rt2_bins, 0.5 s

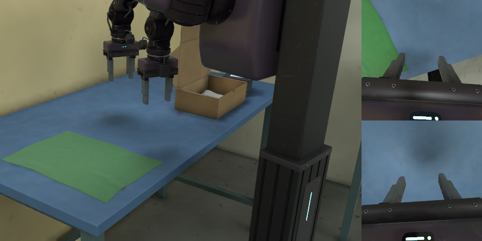R 570 2 147, 0 0 -100, 26 97 0, 64. L 323 66 147, 0 0 -100, -25 -97 0, 64. Base. Camera -552 910 560, 63 -69 -37, -72 -69 5

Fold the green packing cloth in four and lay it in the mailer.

0 128 129 128 128 128 128 107 128 129 128 128 128 128 107 128 148 174
